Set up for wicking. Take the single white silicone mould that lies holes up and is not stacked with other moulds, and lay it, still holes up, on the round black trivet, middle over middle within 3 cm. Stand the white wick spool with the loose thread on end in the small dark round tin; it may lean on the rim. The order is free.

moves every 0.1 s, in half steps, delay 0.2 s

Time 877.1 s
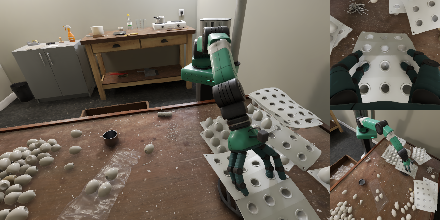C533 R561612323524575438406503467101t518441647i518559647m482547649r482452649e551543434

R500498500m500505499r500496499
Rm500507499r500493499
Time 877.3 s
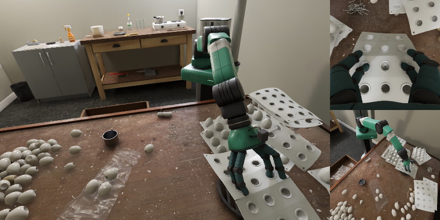C533 R561611323524575438406503467101t518441647i518559647m482549648r482451648e551542434

Rm500507499r500492499
Rm500506499r500493499
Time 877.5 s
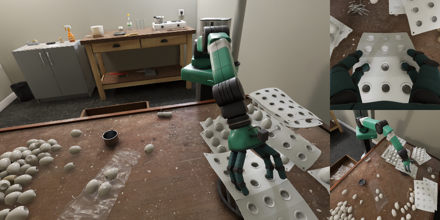C533 R561611323524575438406503467101t518441647i518559647m482552648r482449648e551542434

Rm500505499
hold
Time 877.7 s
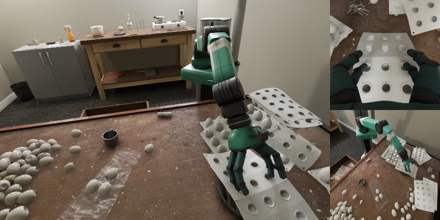C533 R561611323524575438406503467101t518441647i518559647m482555647r482444647e551542434

R498500501t500507500i500496500m500496500r500504500
R499496503
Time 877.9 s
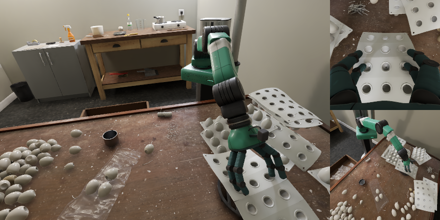C533 R561611323524575438406503467101t518441647i518559647m482556647r482443647e551542434

R497492506i500496500r500504500
R496488509i500496500m500497500r500503500
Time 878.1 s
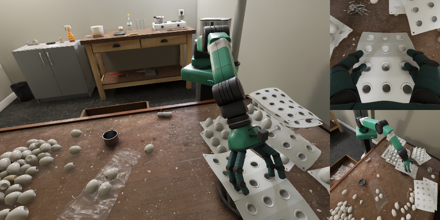C533 R561611324524575439406503467093t518447647i518556647m482554647r482446647e551542434

R493478516500502500500t500499500i500501500m500501500r500500499
R490464527500504500500t500505500i500489500m500489500r500511500
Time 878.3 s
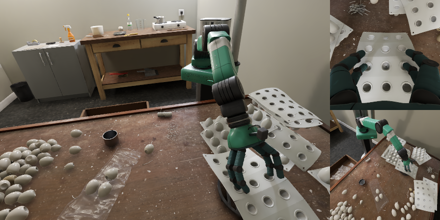C533 R561610324524575438406503467090t518448647i518554647m482552647r482448647e551540435

R485448538499510498500t500502500i500496500m500496500r500504500
R478436551496520493500t500510500i500489500m500489500r500512500
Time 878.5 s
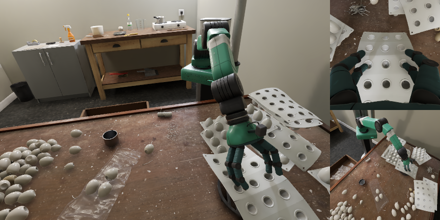C533 R560607326523575438405503468087t518449647i518552647m482550647r482450646e550536437

R473432561494530490500t500509500i500489500m500489500r500512500
R467436572494536490500t500508500i500489500m500489500r500512500
